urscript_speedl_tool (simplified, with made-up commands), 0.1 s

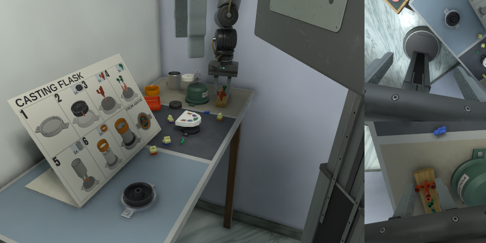R 156 455 1086, -1 100 0, -97 -1 23, 35. L 7 96 431, 0 100 0, -16 0 99, 110. Base. Camera 519, 0 48 88, 100 1 0

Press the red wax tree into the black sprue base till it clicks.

right: speedl(in_tool([0.134, 0.058, -0.117, -0.01, 0.01, 0.19]), a=5)
right: rq_move(186)
left: speedl(in_tool([0.000, 0.000, 0.000, 0.00, 0.00, 0.00]), a=5)
left: rq_move(0)
set_base([0.000, 0.000, 0.00])
